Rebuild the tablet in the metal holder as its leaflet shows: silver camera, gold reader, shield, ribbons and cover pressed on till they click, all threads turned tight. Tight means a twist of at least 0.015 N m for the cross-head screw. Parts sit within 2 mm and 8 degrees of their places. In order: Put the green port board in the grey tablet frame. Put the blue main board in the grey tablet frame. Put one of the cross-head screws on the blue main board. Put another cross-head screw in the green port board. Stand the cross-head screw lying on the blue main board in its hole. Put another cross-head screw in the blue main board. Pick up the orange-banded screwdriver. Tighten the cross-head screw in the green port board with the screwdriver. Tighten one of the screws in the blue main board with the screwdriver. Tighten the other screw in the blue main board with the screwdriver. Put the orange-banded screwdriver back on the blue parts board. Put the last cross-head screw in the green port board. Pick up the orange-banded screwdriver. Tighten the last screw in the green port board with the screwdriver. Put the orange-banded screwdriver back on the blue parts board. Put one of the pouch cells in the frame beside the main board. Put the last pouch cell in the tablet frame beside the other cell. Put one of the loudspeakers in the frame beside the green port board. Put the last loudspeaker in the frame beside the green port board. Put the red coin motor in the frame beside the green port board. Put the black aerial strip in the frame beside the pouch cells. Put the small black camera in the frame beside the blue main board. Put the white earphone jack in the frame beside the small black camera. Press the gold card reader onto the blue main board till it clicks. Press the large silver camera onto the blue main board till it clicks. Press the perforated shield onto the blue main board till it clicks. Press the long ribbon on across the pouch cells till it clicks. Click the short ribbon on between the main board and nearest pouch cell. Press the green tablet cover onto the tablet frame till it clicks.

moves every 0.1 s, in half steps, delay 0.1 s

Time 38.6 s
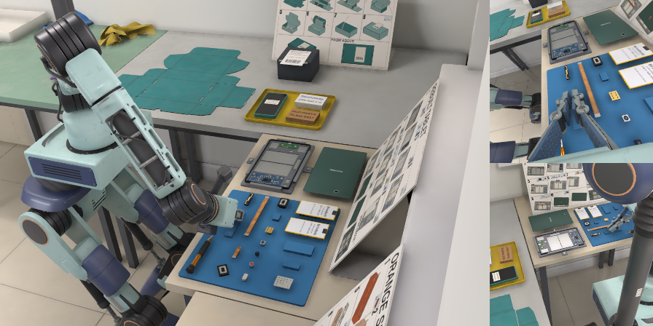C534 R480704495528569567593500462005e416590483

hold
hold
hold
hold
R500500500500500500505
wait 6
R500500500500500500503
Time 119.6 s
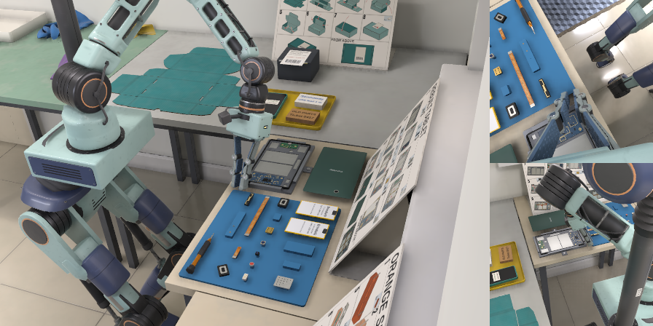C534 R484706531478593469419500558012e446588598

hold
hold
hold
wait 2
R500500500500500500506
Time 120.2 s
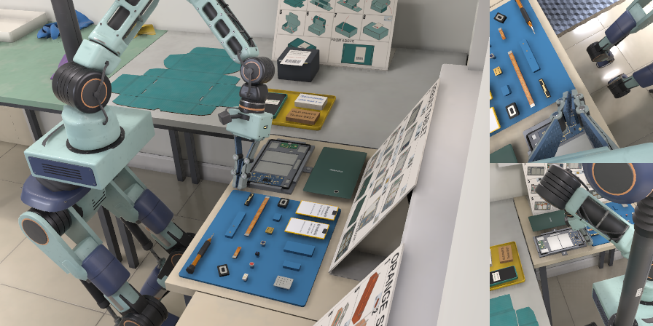C534 R484706531478593469419500558004e446588598

hold
hold
hold
R500500500500500500497
hold
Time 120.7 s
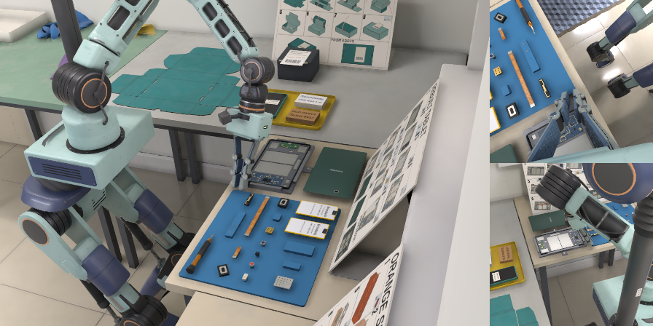C534 R484706531478593469419500558010e446588598

hold
hold
hold
hold
R500500500500500500506
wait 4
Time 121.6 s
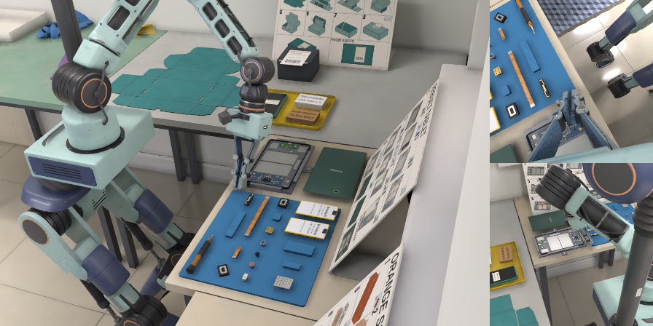C534 R484706531478593469419500558004e446588598

hold
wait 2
R500500500500500500497
hold
hold
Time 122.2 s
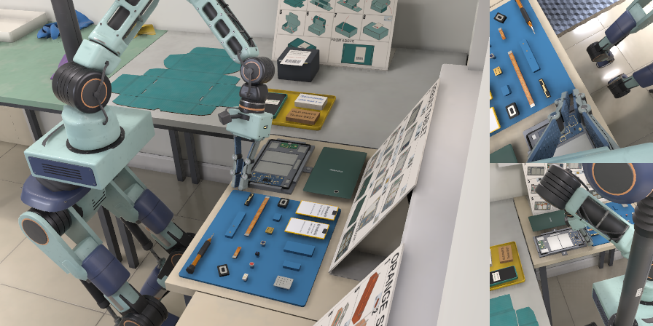C534 R484706531478593469419500558008e446588598

hold
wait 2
R500500500499500502500
R500502500496500503500
R500504500
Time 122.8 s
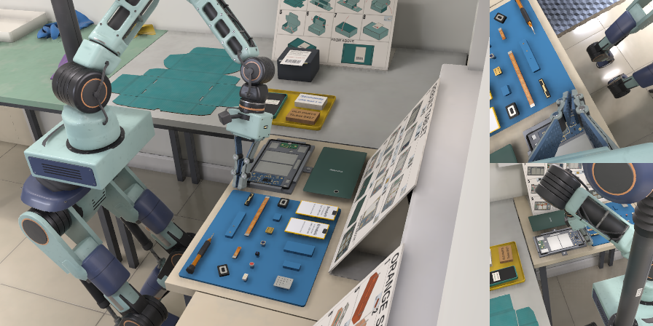C534 R484706531477592469419500558004e446589599

R500506500
R500506500
R500506500
R500506500
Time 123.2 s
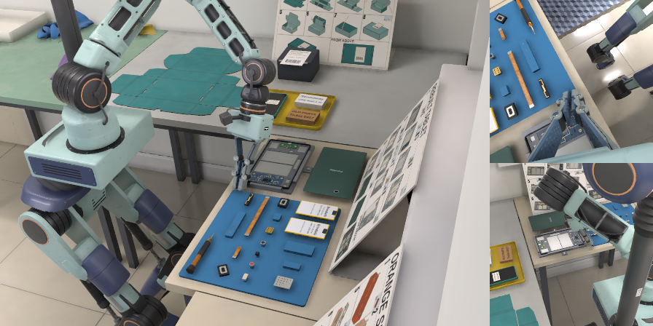C534 R484707531477592468419500558004e447590599

R500506500
R500508500
R500510500
hold
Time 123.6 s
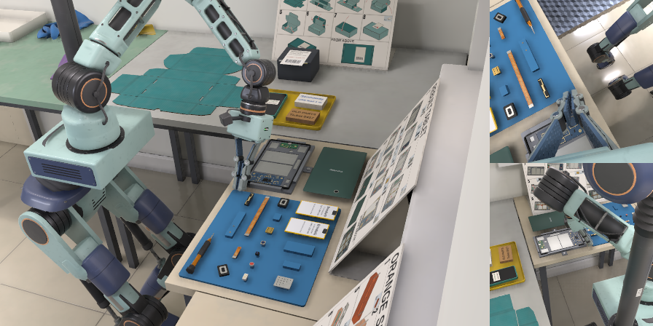C534 R484707531477592468419500558003e447590599

hold
R500508500
R500506500
R500504500
R500502500
hold
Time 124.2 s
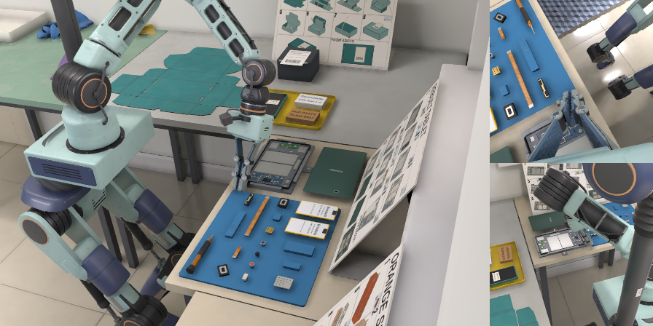C534 R484707531477592468419500558003e447590599

R500500500
hold
R501498498
R501494498
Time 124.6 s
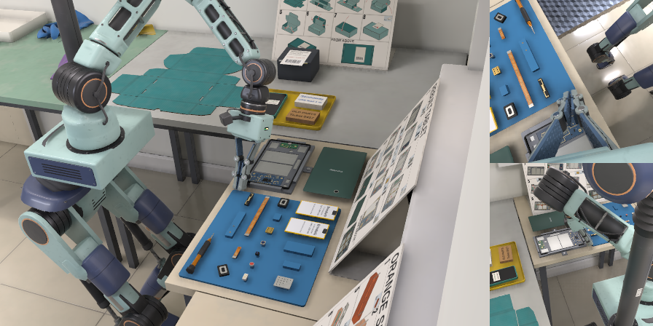C534 R484707531477592468419500558002e446590599

R500492500
hold
hold
hold
R500500500500500500506
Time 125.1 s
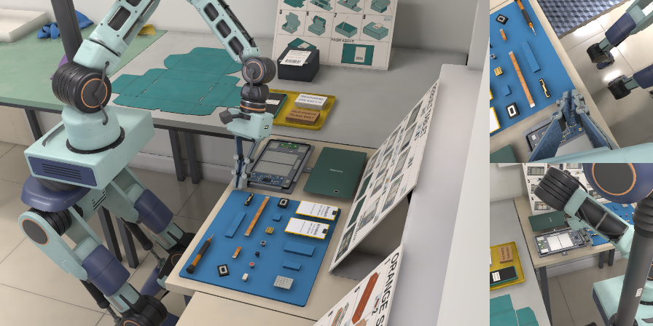C534 R484706531477592468419500558004e446590599

hold
hold
hold
R500500500500500500497
hold
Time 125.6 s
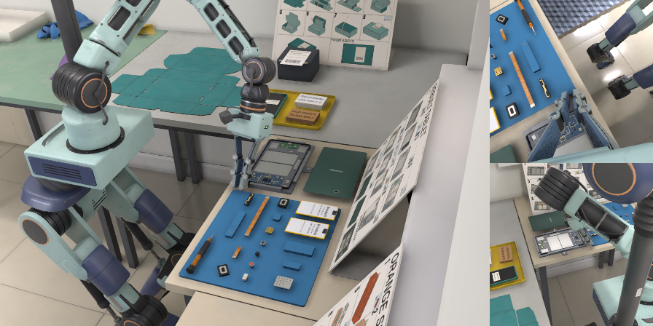C534 R484706531477592468419500558010e446590599

hold
hold
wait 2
R499502497
R499504497
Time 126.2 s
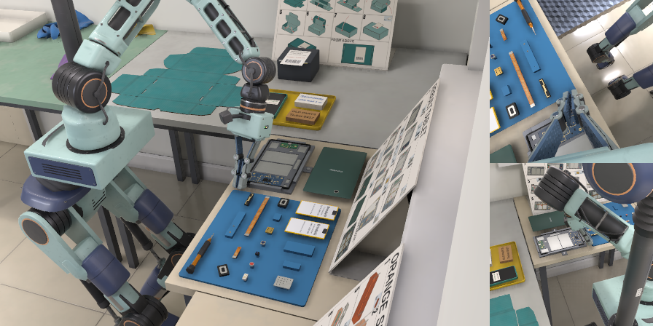C534 R484706531477592468419500558004e446590599

hold
hold
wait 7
R500500500501500503500
R500502500
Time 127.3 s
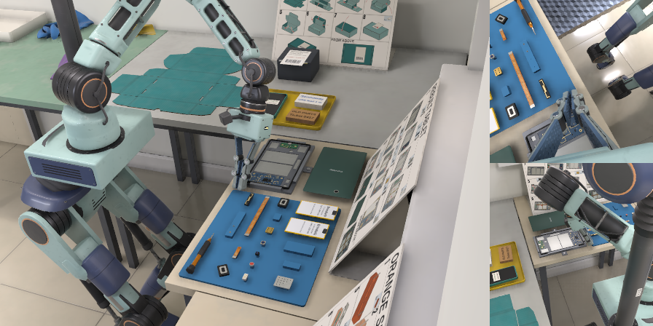C534 R484706530476592468419499558004e447590599

hold
R500502500
R500504500
R500504500
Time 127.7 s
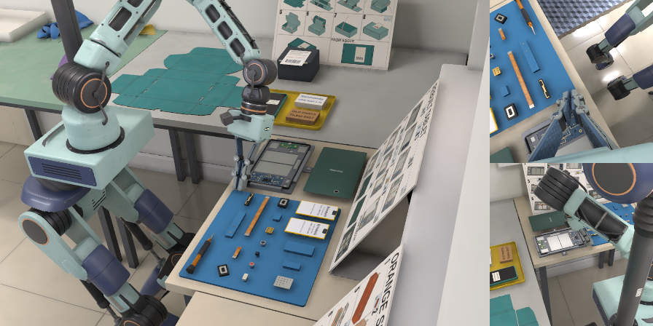C534 R484707530476592468419499558004e447590599

R500504500
R500506500
hold
R500508500
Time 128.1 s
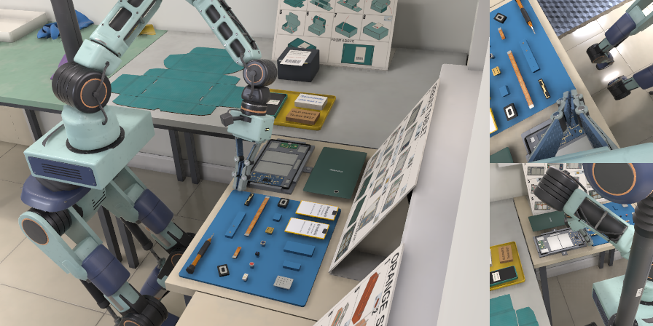C534 R484707530476592468419499558002e447591599

hold
R500506500
R500504500
R500502500
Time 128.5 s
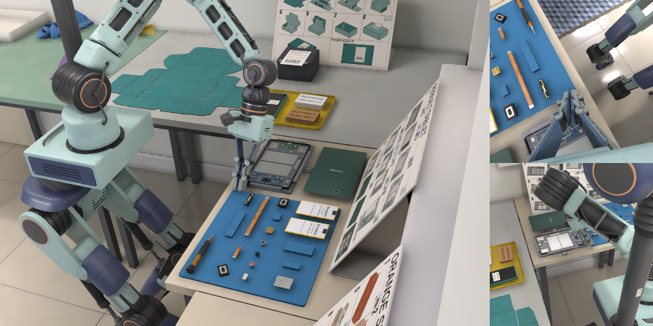C534 R484707530476592468419499558002e447591599

hold
R500500500
R500498500
R500494500
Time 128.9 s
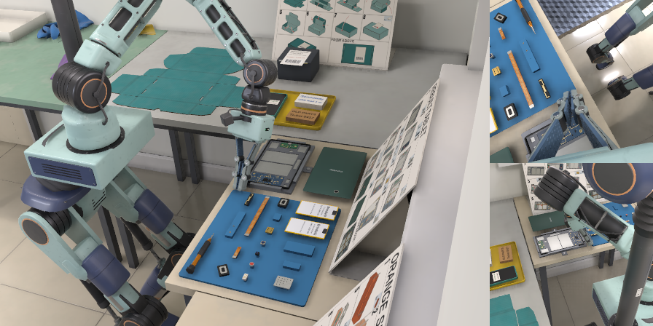C534 R484707530476592468419499558000e447590599

R500494500
hold
R500498500
hold
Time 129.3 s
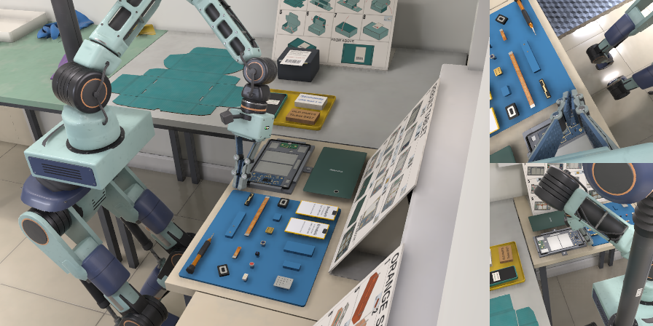C534 R484706530476592468419499558004e447590599

hold
R502500501490522506500
R501500503481540511500
R501502503482540514500
R498504499488532512500
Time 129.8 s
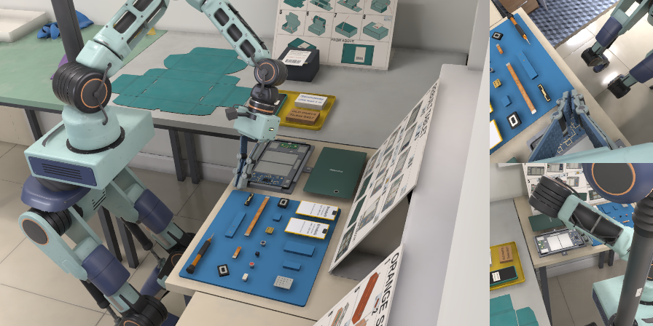C534 R484706531463587466433500574004e452600602

R498504499492518507500
hold
hold
hold
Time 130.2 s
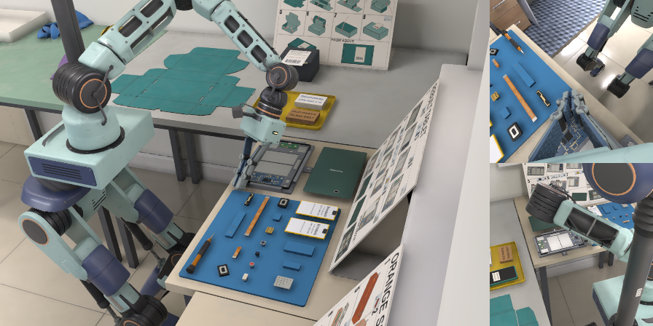C534 R484706531457584467439501580004e455604603

R502500501500500500507
hold
hold
hold
R500500500502500501497
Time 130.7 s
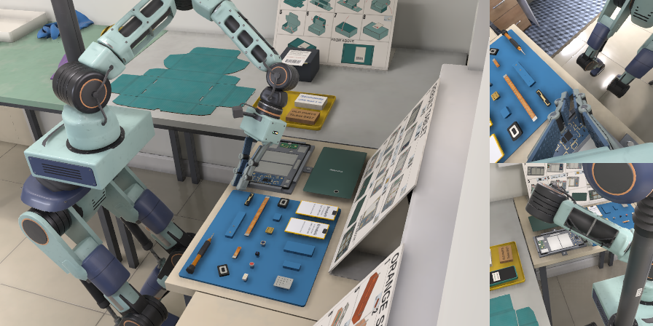C534 R484706531457584467440501580011e455604603

hold
hold
hold
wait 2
R498500499498500499505
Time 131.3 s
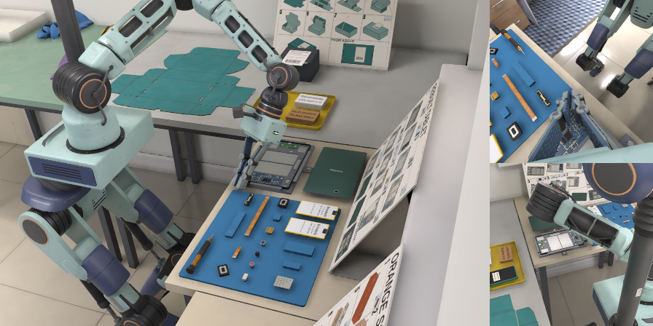C534 R484706531457584467440500580005e455604602

hold
R500500500
hold
R500500500502500501497
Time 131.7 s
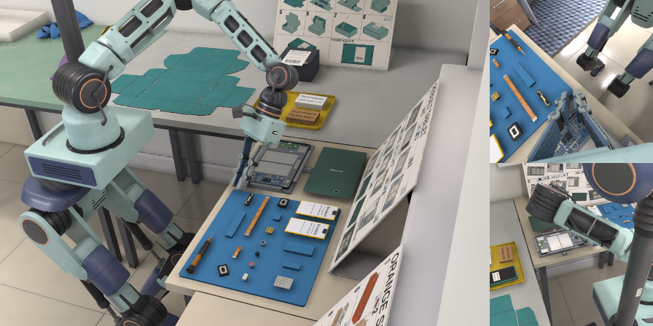C534 R484706531457584467440501580010e455604603

hold
hold
hold
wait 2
R500500500498500499507
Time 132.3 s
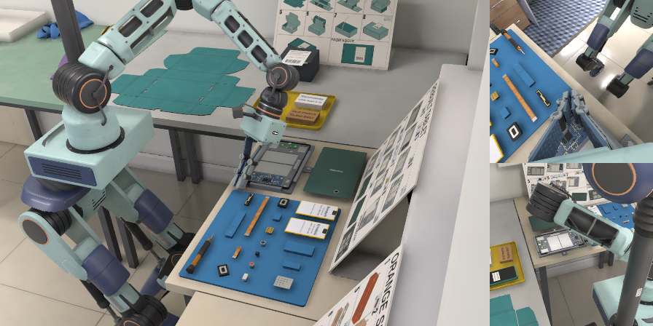C534 R484706531457584467440500580004e455604602

hold
hold
hold
R500500500502500501497
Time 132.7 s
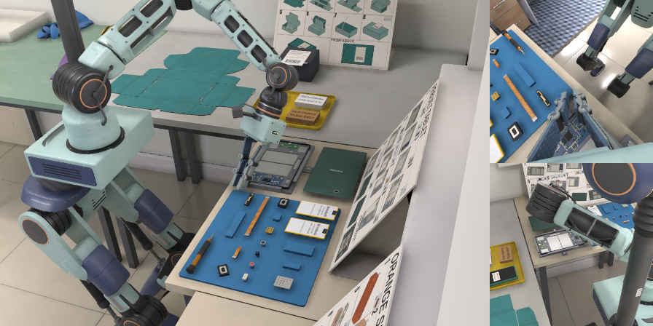C534 R484706531457584467440501580011e455604603

hold
hold
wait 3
R500500500500500500505
hold
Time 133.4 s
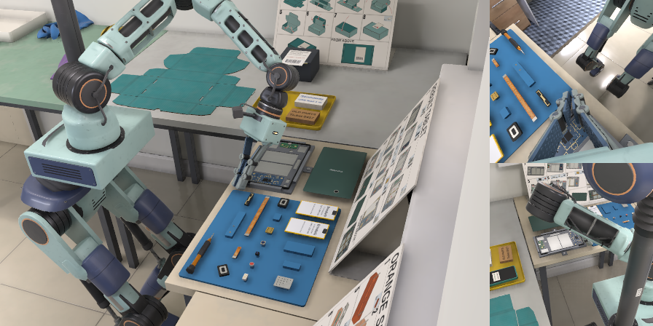C534 R484706531457584467440500580005e455604602

hold
hold
R500500500498500499497
hold
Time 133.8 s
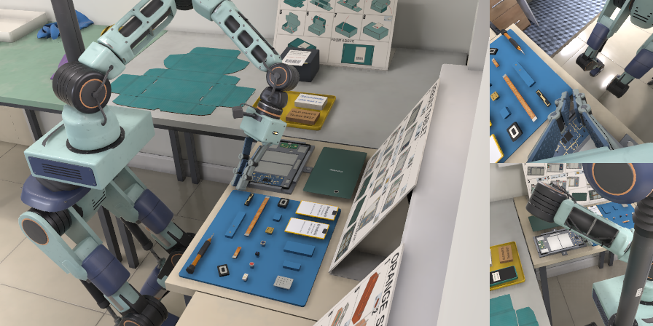C534 R484706531457584467440501580008e455604602

hold
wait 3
R500500500502500501507
hold
hold
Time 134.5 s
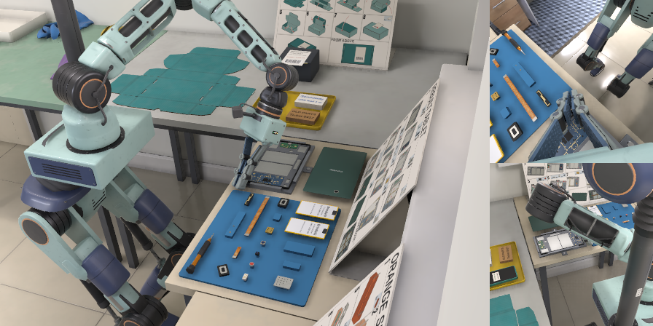C534 R484706531457584467440500580010e455604602

hold
R500500500498500499497
hold
hold
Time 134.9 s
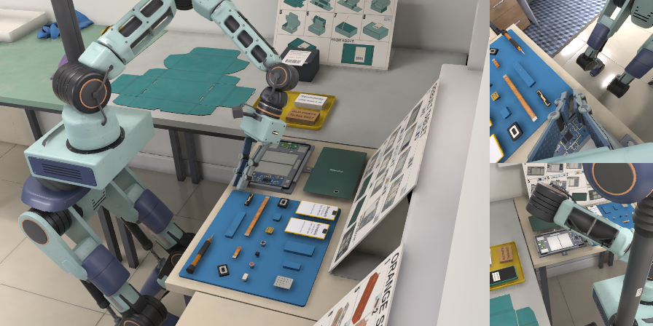C534 R484706531457584467440501580005e455604603

hold
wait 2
R500500500502500501505
hold
hold
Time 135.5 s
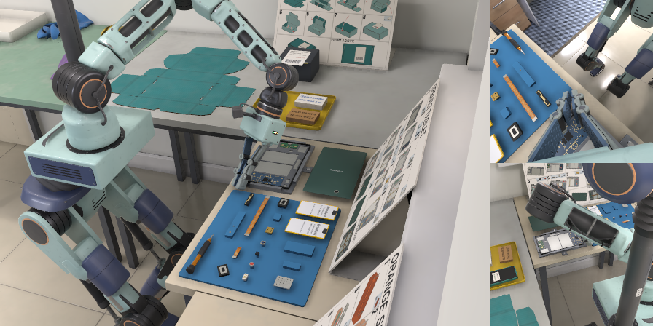C534 R484706531457584467440500580009e455603602

hold
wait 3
R500502500500500500503
R500502500500500500503
R500500500500500500497
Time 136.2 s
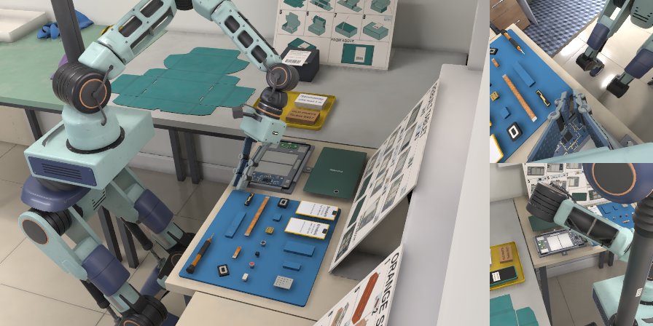C534 R484706531457584467440500580012e455604602

hold
hold
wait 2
R500500500500500500506
hold
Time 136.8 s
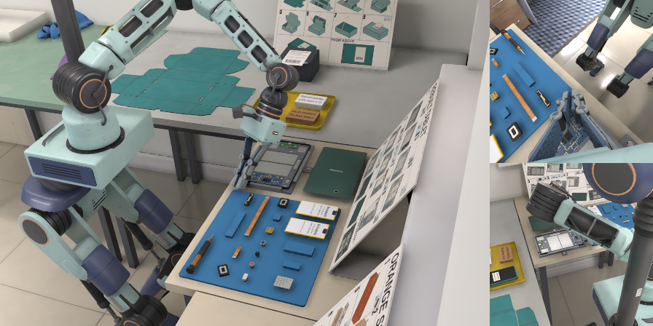C534 R484706531457584467440500580004e455604602

hold
hold
R500500500500500500497
hold
